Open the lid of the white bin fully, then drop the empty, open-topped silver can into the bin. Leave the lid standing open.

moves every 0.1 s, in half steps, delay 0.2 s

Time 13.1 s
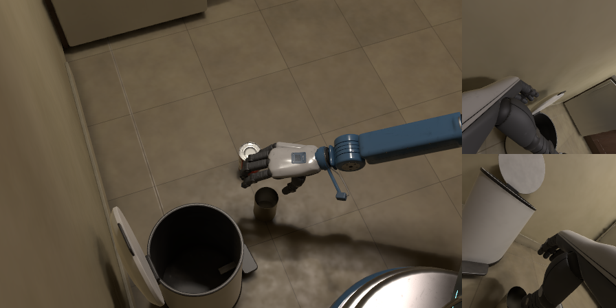C562 R526884430459591501409459503112t521499676i530633678m506633678r482634673l461633653e668779426 L481779305508532594596473501136t521515675i530352677m506351678r482350673l460353646e600789199

R504516504e487500505
Re497500497
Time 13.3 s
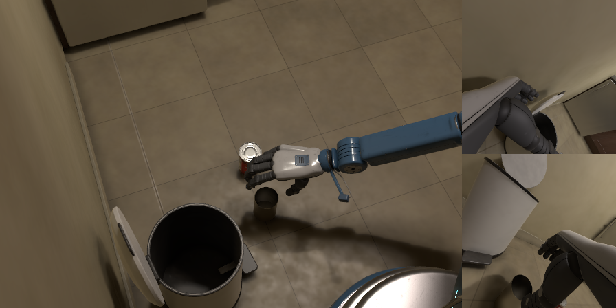C562 R528891432459591501409459503112t521499676i530633678m506633678r482634673l461633653e665778428 L481779305508532594596473501136t521515675i530352677m506351678r482350673l460353646e600790199

hold
hold
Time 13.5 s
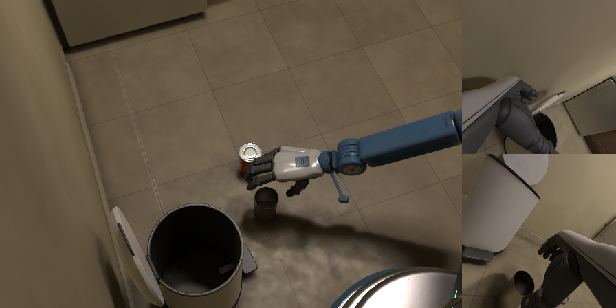C562 R528892432459591501409459503112t521499676i530633678m506633678r482634673l461633653e665778428 L481779305508532594596473501136t521515675i530352677m506351678r482350673l460353646e600790199

hold
hold
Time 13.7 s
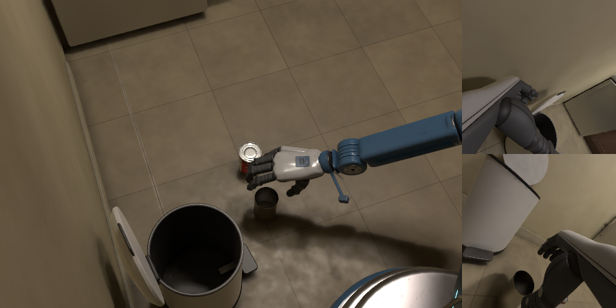C562 R529892432460592501409460503112t521499676i530633678m506633678r482634673l461633653e665778428 L481779305508532594596473501136t521515675i530352677m506351678r482350673l460353646e600789199

R498518496t500504500i500498500m500497500r500497500l499496502
R497538494t500506500i500497500m500495500r500495500l500495502
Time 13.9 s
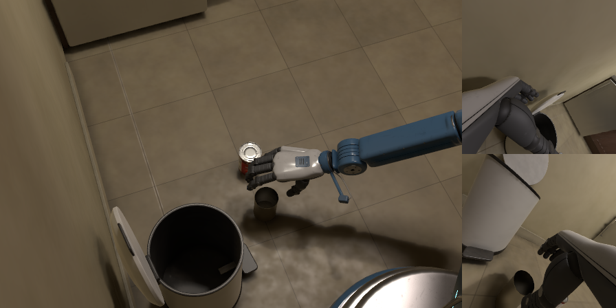C562 R528892432460592502409460503112t521500676i530632678m506633678r482634673l461632653e665778428 L481779305508532594596473501136t521515675i530352677m506351678r482350673l460353646e600789199

R496562493t500506500i500497500m500495500r500495500
R494570497t500506500i500497500m500495500r500495500l500496501
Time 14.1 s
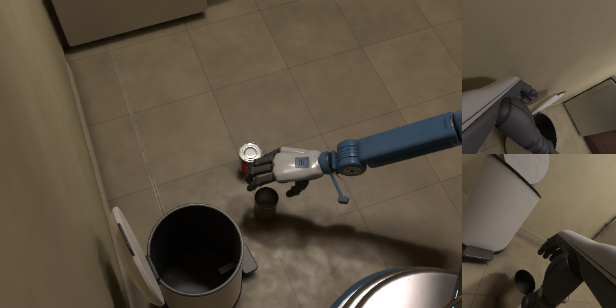C562 R528896431460592501408460503107t522503676i530631678m506630678r482631673l461629654e662779427 L481779305508532594596473501136t521515675i530352677m506351678r482350673l460353646e600789199

R496576496t500505500i500497500m500495500r500495500l500496500
R496572499t500505500i500497500m500495500r500495500l500496500
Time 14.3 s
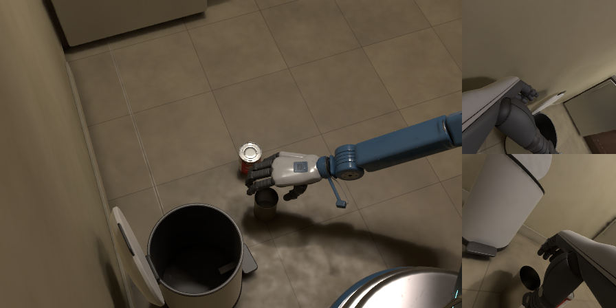C562 R528903431460591501409459503101t522506676i530629678m506627678r482628673l461627655e656781426 L481779305508532594596473501136t521515675i530352677m506351678r482350673l460353646e600789199

R496560499t500505500i500497500m500495500r500495500l500496500
R497546500t500505500i500496500m500495500r500495500l500495500
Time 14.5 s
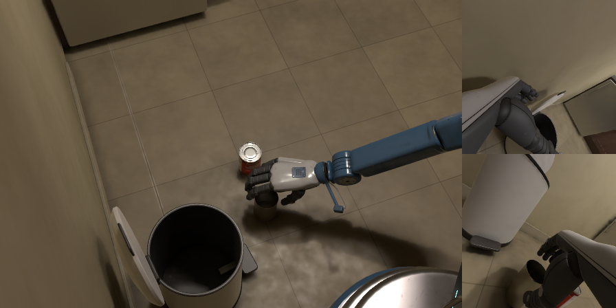C562 R527911431459591501409459503095t522509676i529627678m506624678r482624673l461623655e649783424 L481779305508532594596473501136t521515675i530352677m506351678r482350673l460353646e600789199

R499524501t500505500m500495500r500495500l500495500
Rt500505500i500496500m500495500r500495500l500496500
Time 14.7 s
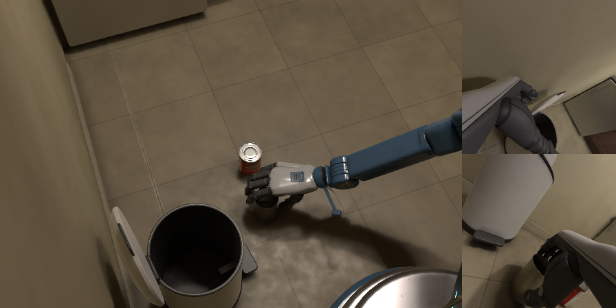C562 R527916431459591501409459503089t522512676i529625678m506621678r482621673l461620655e644785422 L481779305508532594596473501136t521515675i530352677m506351678r482350673l460353646e600789199

Rt500505500i500496500m500495500r500495500l500496500
R501498499t500504500i500496500m500495500r500495500l500496500
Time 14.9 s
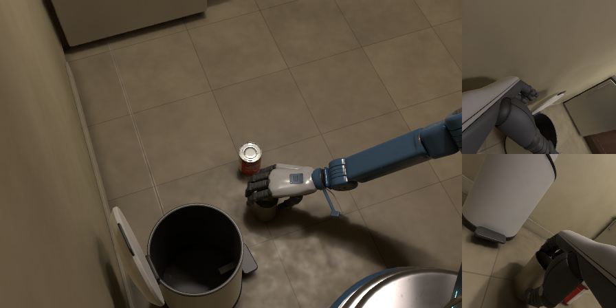C562 R526917431459591501409459503082t522516676i529622678m506617678r483617673l461617655e642785422 L481779305508532594596473501136t521515675i530352677m506351678r482350673l460353646e600789199

Rt500504500i500496500m500495500r500495500l500496500
Rt500499500i500496500m499500500r500495500l500496500
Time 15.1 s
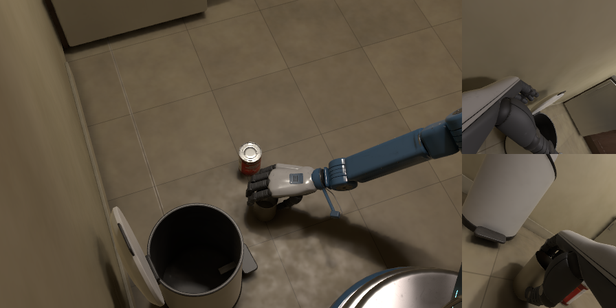C562 R527917431460591502409460503079t522518676i529620678m506615678r483615673l461614655e642785422 L481779305508532594596473501136t521515675i530352677m506351678r482350673l460353646e600789199

Ri500496500m500501500r500495500l500496500
Rt500501500i501500500m500499500r500499500l500502500
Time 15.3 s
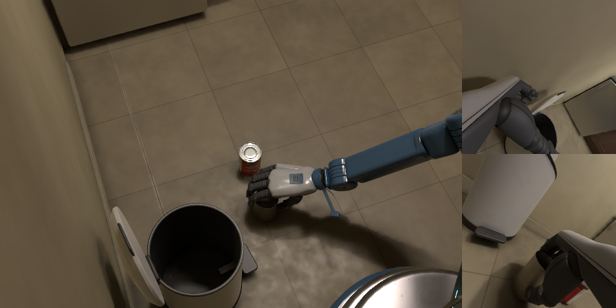C562 R527917431460592502408460503078t522517677i529617678m505615678r483611673l461611655e643785421 L481779305508532594596473501136t521515675i530352677m506351678r482350673l460353646e600789199

Rt500507500i500498500m500497500
Rt500513499i500496499m500496499
Rt500516499i500493500m500495499
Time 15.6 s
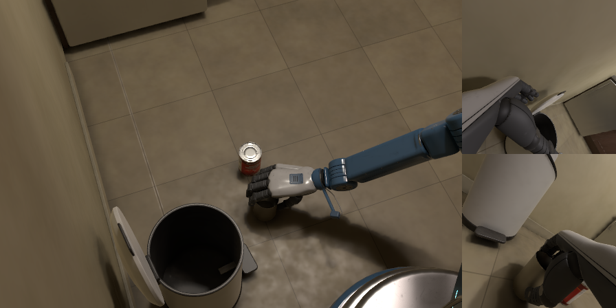C562 R527917431460592502408460503076t522518677i530617678m506614678r483610673l461613655e643785421 L481779305508532594596473501136t521515675i530352677m506351678r482350673l460353646e600789199

Ri500494500
Rt500513499i500492500m500491499r500497500l500497500
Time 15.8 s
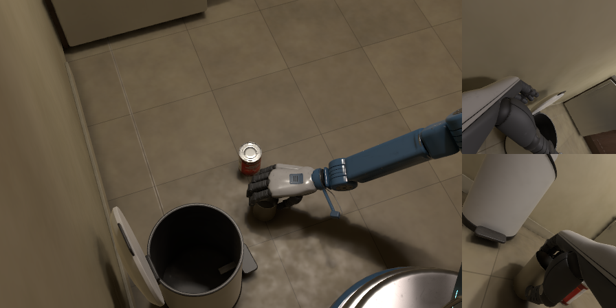C562 R527917431460592502408460503070t522522676i530614678m505614678r483610673l461614655e643785421 L481779305508532594596473501136t521515675i530352677m506351678r482350673l460353646e600789199

Rt500513498l500496500
Rt500514498i500492499m501491499r500497500
R500488500
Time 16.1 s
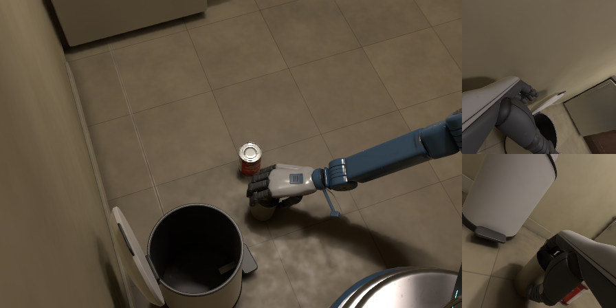C562 R527917431460592502408460503069t522522677i530613678m505613678r483608673l461611655e643785422 L481779305508532594596473501136t521515675i530352677m506351678r482350673l460353646e600789199

R500466500
R499436499
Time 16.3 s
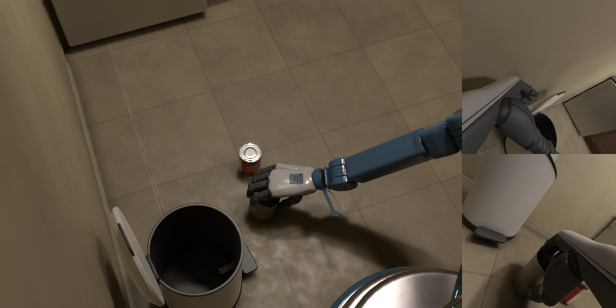C562 R527917431460592502408460503069t522522677i530612678m506612678r483607673l461610655e643785422 L481779305508532594596473501136t521515675i530352677m506351678r482350673l460353646e600789199

R497408497
R493392493
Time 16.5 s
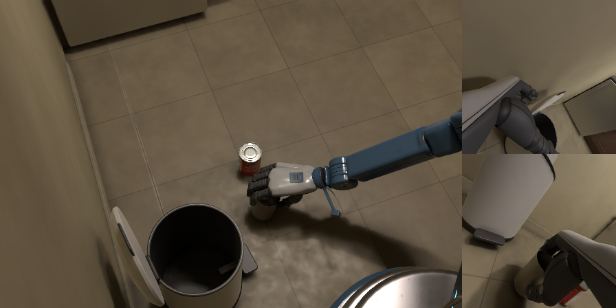C562 R527911431460592502408460503069t522522677i530612678m506612678r483607673l461610655e649784424 L481779305508532594596473501136t521515675i530352677m506351678r482350673l460353646e600789199

R491384492500498503500
R488384489500496503500
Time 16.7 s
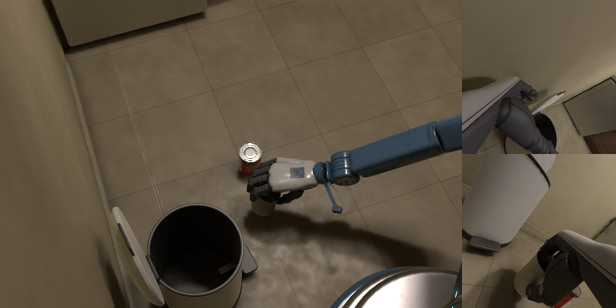C562 R526901430461592502408460503069t522522677i530612678m506612678r483607673l461610655e658782425 L481779305508532594596473501136t521515675i530352677m506351678r482350673l460353646e600789199

R485384486
R482384484499496501500
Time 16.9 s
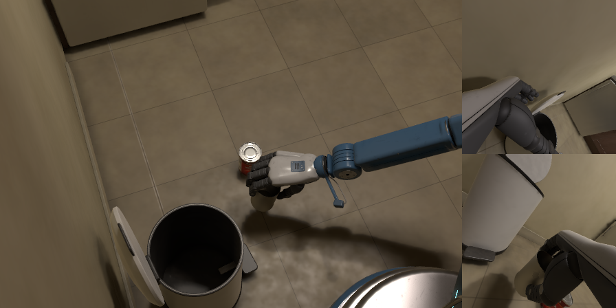C562 R525889429460592502408460502069t522522677i530612678m506612678r483607673l461610655e665780426 L481779305508532594596473501136t521515675i530352677m506351678r482350673l460353646e600789199

R480386481
R477388478t501516498
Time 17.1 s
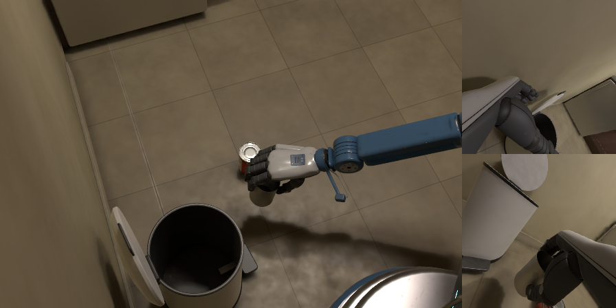C562 R523874427460592501408460501069t522522677i530612678m506612678r483607673l461610655e671779425 L481779305508532594596473501136t521515675i530352677m506351678r482350673l460353646e600789199

R474390473500498500500
R468392470500496500500
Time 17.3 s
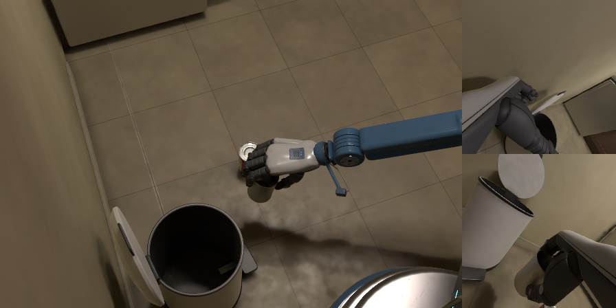C562 R522866426460592501408460501069t522522677i530612678m506612678r483607673l461610655e674778424 L481779305508532594596473501136t521515675i530352677m506351678r482350673l460353646e600789199

R465394467e498510487
R462396462499498501500e489516482
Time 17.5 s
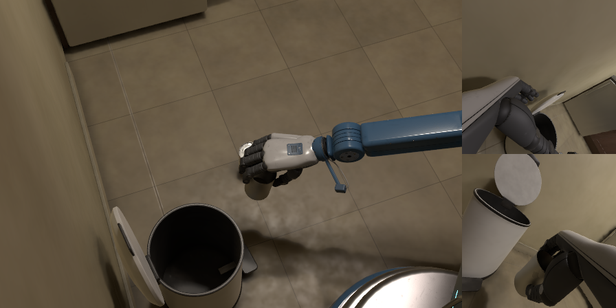C562 R519855423461592501408461499069t522522677i530612678m506612678r483607673l461610655e675779423 L481779305508532594596473501136t521515675i530352677m506351678r482350673l460353646e600789199

R460398457499498501500e480518481
R456402453500496500500e468520484
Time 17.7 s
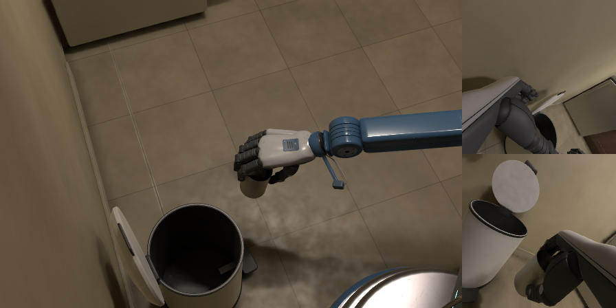C562 R514842418460592500408460499069t522522677i530612678m506612678r483607673l461610655e675780421 L481779305508532594596473501136t521515675i530352677m506351678r482350673l460353646e600790199

R451408446e457524482
R447414442
